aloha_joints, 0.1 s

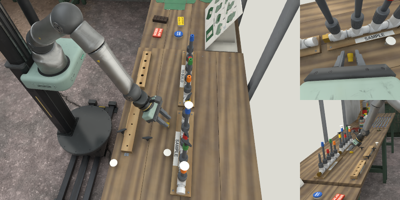R joints 29 48 8 106 -21 -16 5, 648 -216 45, 67 -10 -74, -15 -99 0, 32. Torso joints 535. Camera 700 -746 959, -13 57 -81, 99 15 -5
[0.504, 0.829, 0.136, 1.858, -0.368, -0.273, 0.095, 0.29, 0.535]

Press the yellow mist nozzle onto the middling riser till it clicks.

[0.503, 0.831, 0.134, 1.858, -0.367, -0.277, 0.094, 0.29, 0.535]
